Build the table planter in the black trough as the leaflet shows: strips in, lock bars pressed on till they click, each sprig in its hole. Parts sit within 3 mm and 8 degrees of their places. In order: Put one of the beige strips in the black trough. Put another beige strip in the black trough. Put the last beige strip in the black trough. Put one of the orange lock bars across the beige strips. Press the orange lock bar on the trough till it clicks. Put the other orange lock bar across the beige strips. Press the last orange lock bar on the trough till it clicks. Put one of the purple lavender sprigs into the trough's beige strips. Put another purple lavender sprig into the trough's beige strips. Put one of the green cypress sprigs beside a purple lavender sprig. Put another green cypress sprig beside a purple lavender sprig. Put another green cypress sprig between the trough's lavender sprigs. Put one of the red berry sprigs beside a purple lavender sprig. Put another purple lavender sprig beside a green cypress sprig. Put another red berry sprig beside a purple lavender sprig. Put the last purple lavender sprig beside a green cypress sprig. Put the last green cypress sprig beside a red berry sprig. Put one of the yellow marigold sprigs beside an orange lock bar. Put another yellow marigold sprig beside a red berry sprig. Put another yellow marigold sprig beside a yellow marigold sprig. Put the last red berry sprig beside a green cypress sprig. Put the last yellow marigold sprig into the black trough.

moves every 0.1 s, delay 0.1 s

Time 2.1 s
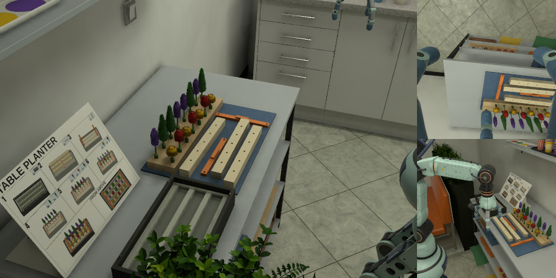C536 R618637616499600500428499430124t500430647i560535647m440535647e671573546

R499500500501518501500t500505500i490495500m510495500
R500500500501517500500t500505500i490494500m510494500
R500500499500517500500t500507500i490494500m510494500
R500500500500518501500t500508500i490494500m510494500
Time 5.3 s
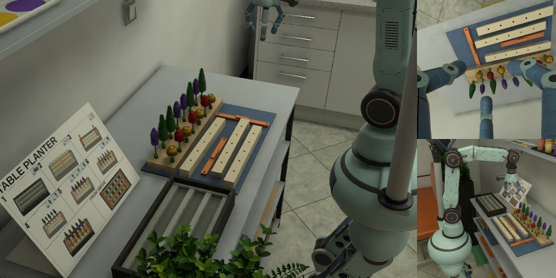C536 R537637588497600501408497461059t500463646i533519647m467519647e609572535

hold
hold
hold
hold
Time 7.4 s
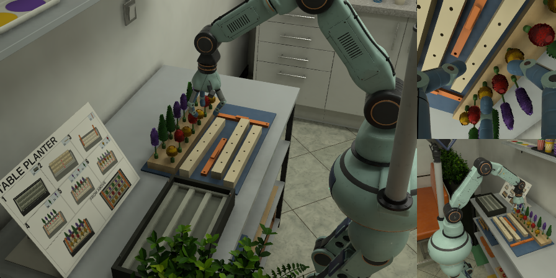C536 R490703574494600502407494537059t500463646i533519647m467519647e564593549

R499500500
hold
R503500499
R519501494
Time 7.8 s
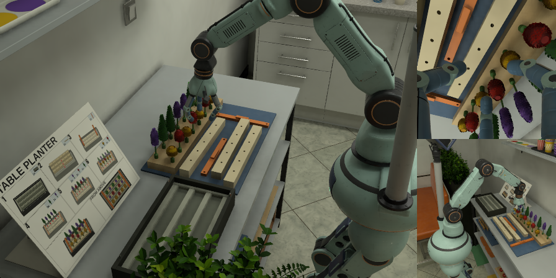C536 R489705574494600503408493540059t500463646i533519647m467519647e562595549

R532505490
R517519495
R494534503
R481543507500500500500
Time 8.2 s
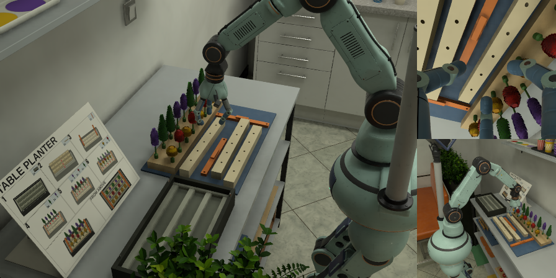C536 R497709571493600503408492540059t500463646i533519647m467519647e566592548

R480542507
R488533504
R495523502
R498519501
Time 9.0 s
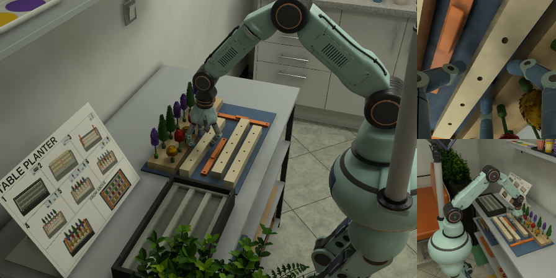C536 R489732574493600503408493540059t500463646i533519647m467519647e552607553

Rt500505500i495497500m505497500
Rt500511500i490494500m510494500
Rt500511500i490494500m510494500
Rt500499500i489494500m511494500
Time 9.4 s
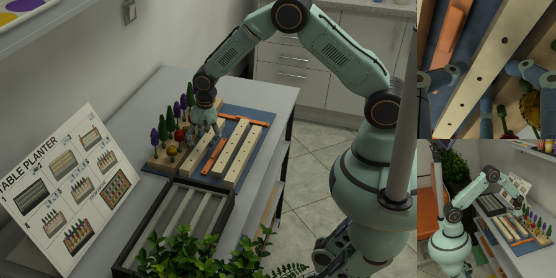C536 R489732574493600503409492540051t500467646i529517647m471517647e552607553

Rt500502499i498498499m502498499
Rt500506497i496496497m504496497
Rt500510497
Rt500511497i496495498m504495498
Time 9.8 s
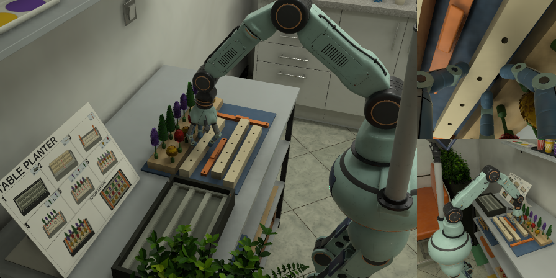C536 R489732574493600503409492540042t500467647i523514647m477514647e552607553

hold
Rt500509498i497494498m503493498
Ri498493498
R500498500
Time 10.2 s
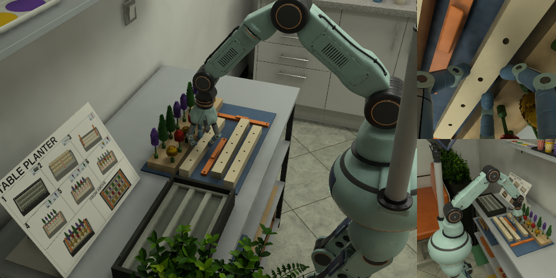C536 R489732574493600503409492540040t500469646i523515646m477515646e552607553

R500487500m502494499
R500475498
R498464488
R495459477500499500500i499494499m501494499
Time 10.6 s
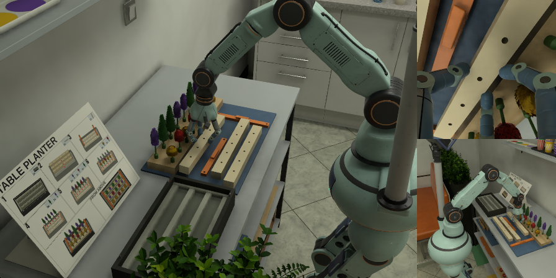C536 R489727574493600503409492540041t500468647i523513646m477514646e554604552

R492460470
R490464465
R488472459500499499500
R487481454
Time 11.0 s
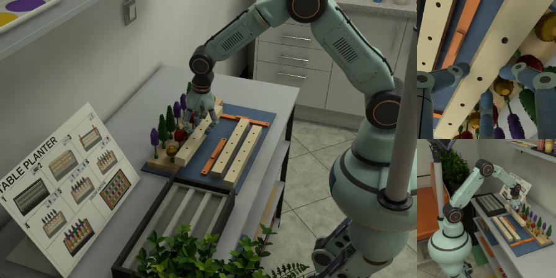C536 R486710561493600503408492539041t500468647i523513646m477514646e560596544

R486490452500499500500
R485496451
R485499450499499500500
R485500449
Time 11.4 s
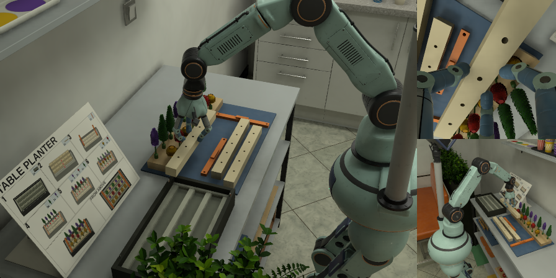C536 R480705541493600504408492537041t500468647i523513646m477514646e558596535

R486500450499499500500
R486500450
R486499450500499500500
R486499450
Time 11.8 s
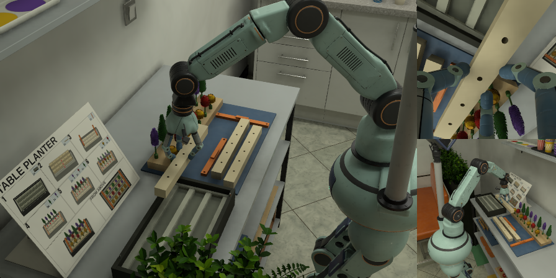C536 R473705518493600503407493536041t500468647i523513646m477514646e554600525

R485500449500499501500
R485500449499499501500
R486500450499499500500
R485499450
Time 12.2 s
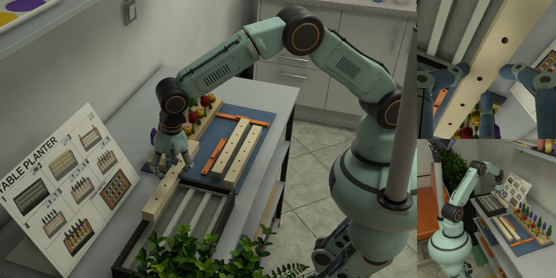C536 R467705496493600503407492535041t500468647i523513646m477514646e549607515

R485499450500499501500
R487500453
R492500471
hold
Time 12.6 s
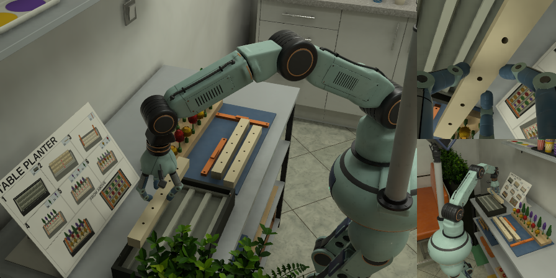C536 R461705475493600503406492534041t500468647i523513646m477514646e544619503

R500499501499499500500
hold
R500500500
R500502499
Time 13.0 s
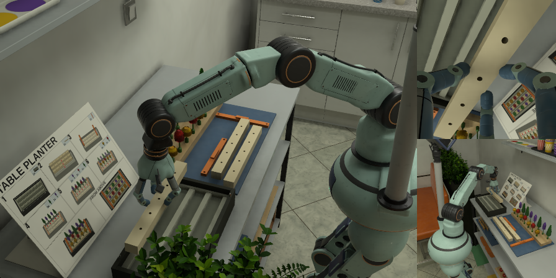C536 R460705472493600503406492533041t500468647i523513646m477514646e543620502

R499513498500501499500
R497524497499501498500
R497529497499501498500
R497526498500501498500
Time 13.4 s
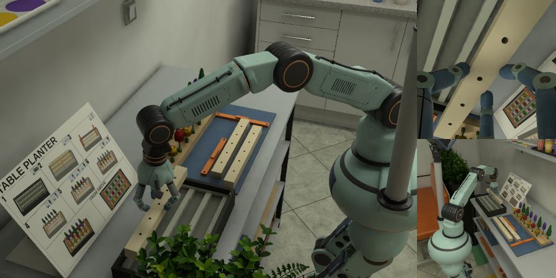C536 R460711471495600502406494534041t500468647i523513646m477514646e541624501

R499523499
R500520500
R500515500
R500512500
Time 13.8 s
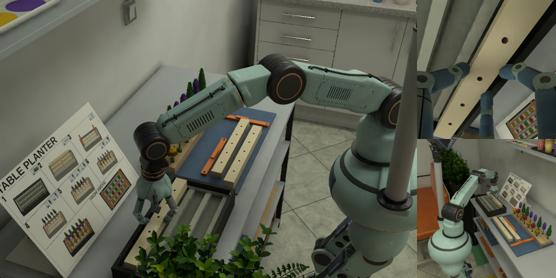C536 R459721471497600502406496535041t500468647i523513646m477514646e539631500

R500510500
R500509500
R500506500
R500506500
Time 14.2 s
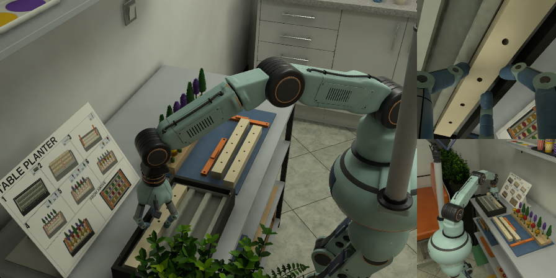C536 R459725471496600502406496535041t500468647i523513645m477514646e538633500

hold
hold
R500496500
R500486500
R500478500
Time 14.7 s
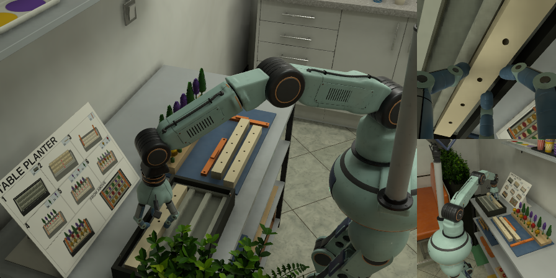C536 R459724471497600502406496535041t500468647i523513646m477514646e538633500

R500475500
R500476500
R500478500
R500486499
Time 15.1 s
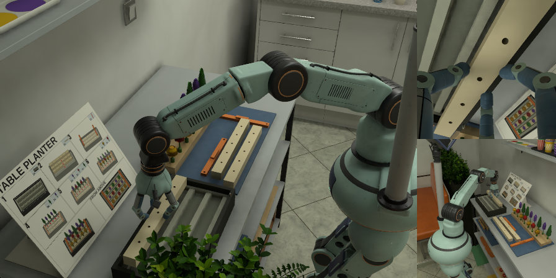C536 R459715471496600502406496535041t500468647i523513646m477514646e540628500

hold
hold
R500499500
R501501501
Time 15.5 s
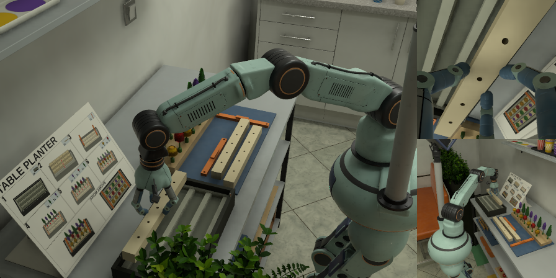C536 R459712471496600502406496535041t500468647i523513646m477514646e540627500

R501511501501500499500
R501521501502500499500
R500524501502500499500
R500521500
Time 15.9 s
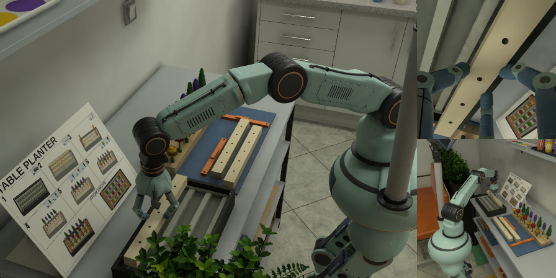C536 R459718471497600504406496535041t500468647i523513646m477514646e539630500

R500517500
R500512500
R500511500
R500510500
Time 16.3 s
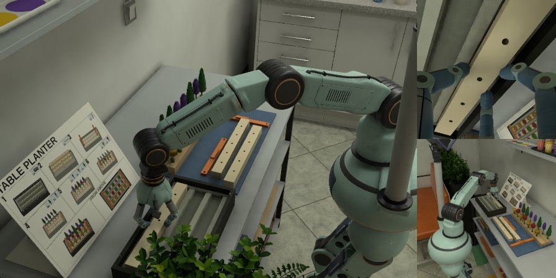C536 R459724471498600505406496535041t500468647i523513646m477514646e538634499

hold
R500506500
hold
hold
R500496500
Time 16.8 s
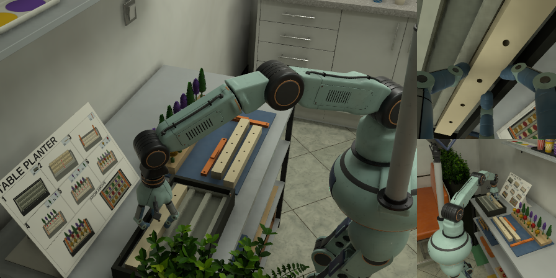C536 R459725471498600504406496535040t500468647i522513645m477514646e537635499

R500486500
R500478500
R501475500
R501476500
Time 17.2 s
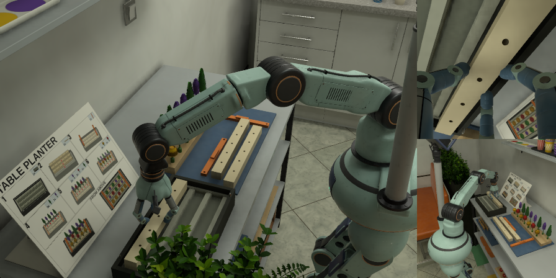C536 R459719471498600505406496535040t500468647i523513646m477514646e538632500

R500478500
R500487500
R500495500
hold
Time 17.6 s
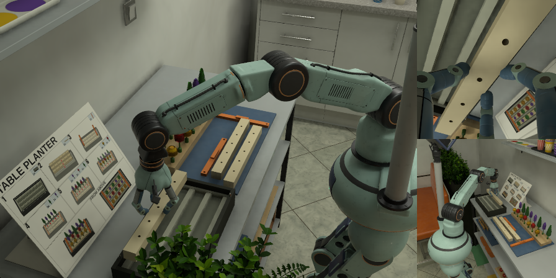C536 R459712471498600505406496535040t500468647i523513646m477514646e540628500

hold
R502512504502500499500
R503523508503501498500
R502525506
R500521503501500500500
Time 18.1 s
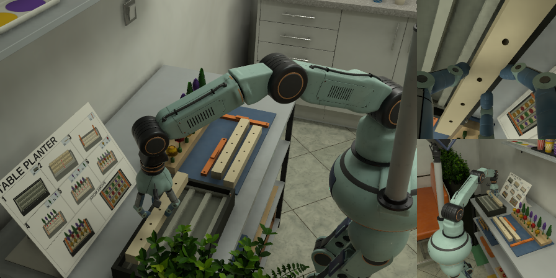C536 R460717473499600507406497535040t500468647i523513646m477514646e539631500

R500516501
R501512500
R500510500
R500509500
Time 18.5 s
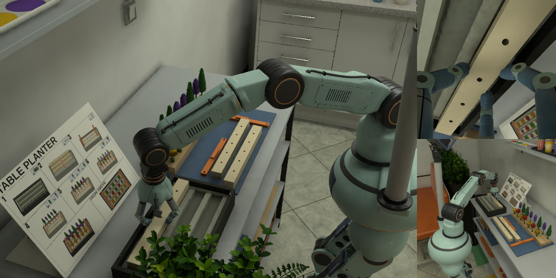C536 R460724474499600508406497535040t500468647i523513646m477514646e538634499

R500505500
hold
hold
R500502500t500505499i500497500m500497500
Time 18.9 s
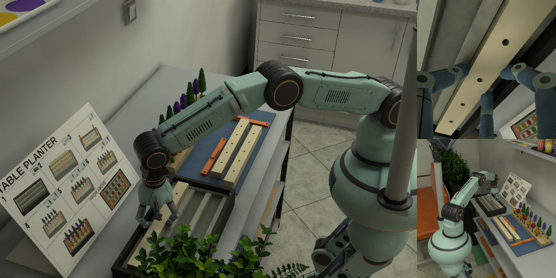C536 R460727474499600508406496535040t500468647i523513646m477514646e537635499

Rt500499500i500499500m500499500
Rt500498500i502501500m498501500
Rt500496500i504502500m496502500
Rt500494500i508504500m492504500
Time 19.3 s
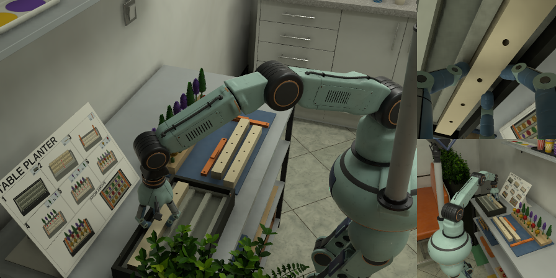C536 R460727474499600508406497535042t500467647i523514646m477515646e537635499

Rt500496499i509504500m491504500
Rt500499500i510504501m494502500
Ri509504501
Rt500502500i507504501
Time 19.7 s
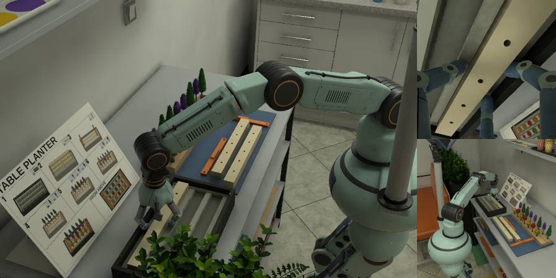C536 R460727474499600508406497535055t500462647i528516645m470518646e537635499

Rt500501500i506505502
hold
Ri505505501
Ri504505501
R500492501t500499500i506506501m499501501
R501476502i506507501
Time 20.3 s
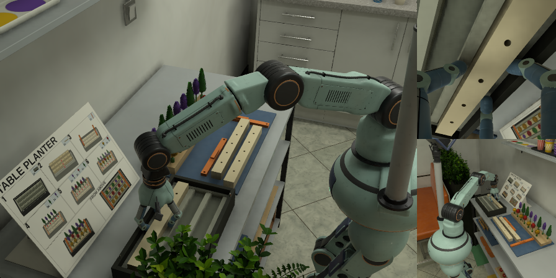C536 R460727474499600508406496535057t500463647i533517647m468518646e537635499

R508470512m499500500
R521481529i498500500
R529491540499500499500i496497499
R532496544i495496499
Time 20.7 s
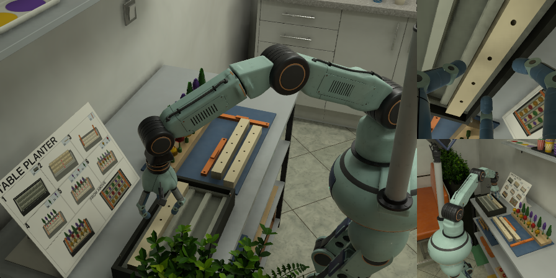C536 R464718480499600508406496535064t500463647i538523648m467519647e541623504

R532498544499500499500
R532498543499500500500
R532498543499501500500
R532498545499501499500
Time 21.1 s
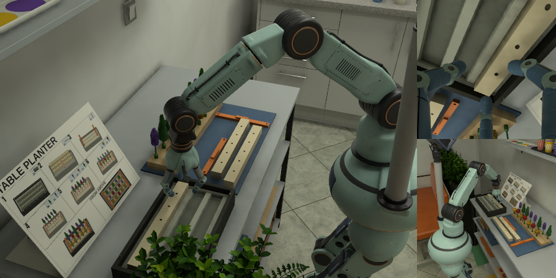C536 R478716499499600505406497535060t500463647i533520647m467519646e550606515

R532499545
R532499543499500499500
R532498543
R531498543
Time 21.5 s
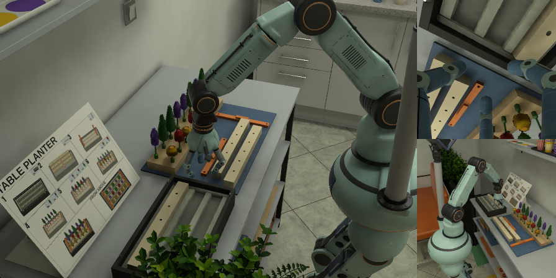C536 R492716518499600503407498536060t500463647i533519647m467519646e559595525

R531499543500500499500
R531499544499500499500
R531499543
R532499544
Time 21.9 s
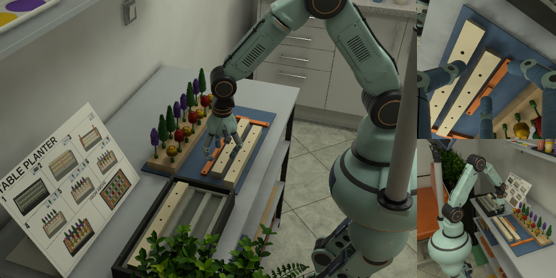C536 R504715535499600502407498536060t500462647i533519647m467519646e567589534

R532498543499501499500
R531498543
R524499533
R511500515
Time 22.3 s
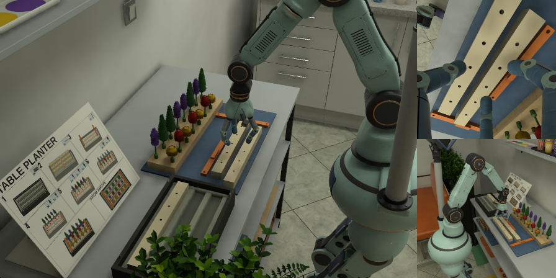C536 R518714554499600500407499537060t500462647i533519647m467519646e575584542

R502500503
hold
R500500500500500500500
hold
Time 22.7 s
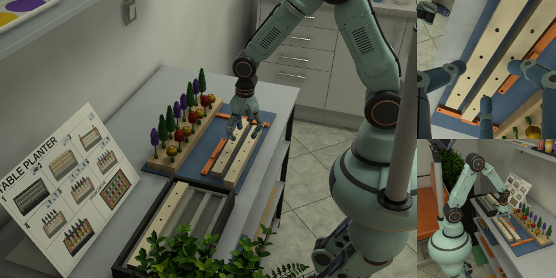C536 R523714560500600500407499537060t500462647i533519647m467519646e577584543

hold
R501523500
R502545501
R501543502
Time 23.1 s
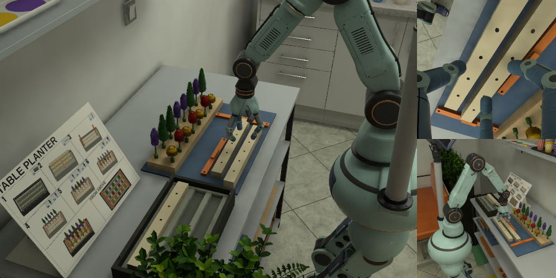C536 R523718560499600500407499537060t500462647i533519647m467519646e574585544

R501529501500500500500
R504518499
R505510498
R503504498
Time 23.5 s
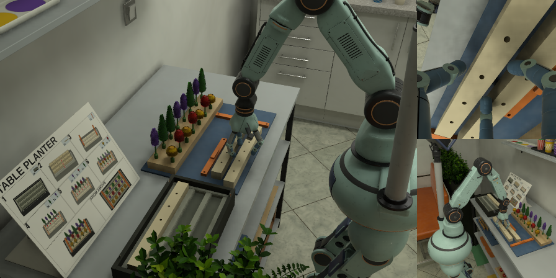C536 R524732561500600500407500537060t500462647i533519647m467519646e565593547

R501501499
hold
hold
R499500501500501500500
R498500501t500506500i495497500m505497500
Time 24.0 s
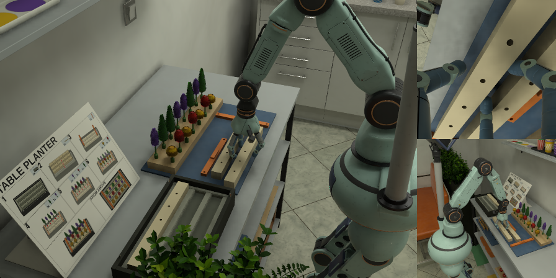C536 R525733560500600500407500537060t500462647i533519647m467519646e564593548

R498500501499501499500t500512500i490494500m510494500
Rt500512500i490494500m510494500
R500500501500500500500t500509500i490494500m510494500
R500500500t500504498i499498499m502498499
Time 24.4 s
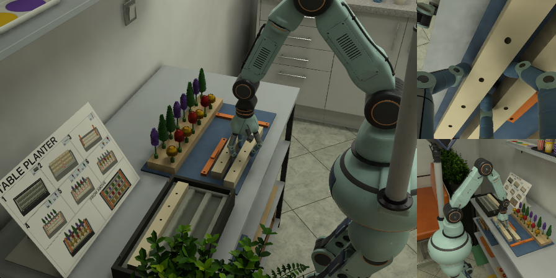C536 R524733560501600499408501538046t500469648i526516647m473516647e564593548

Rt500507497i496495497m505495497
Rt500508496i495494496m505494496
hold
Ri496494498m504494498
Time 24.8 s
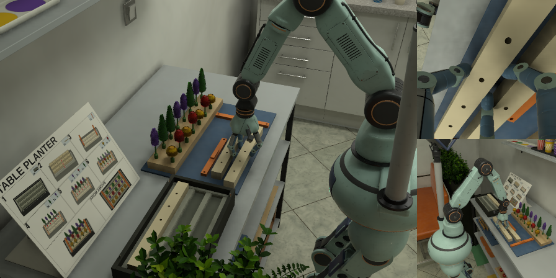C536 R525733560501600500408501538042t500470647i524516646m476516646e564593548

Ri497494498m503494498
hold
R500498500
R500487500
R499476497i495496498m505496498
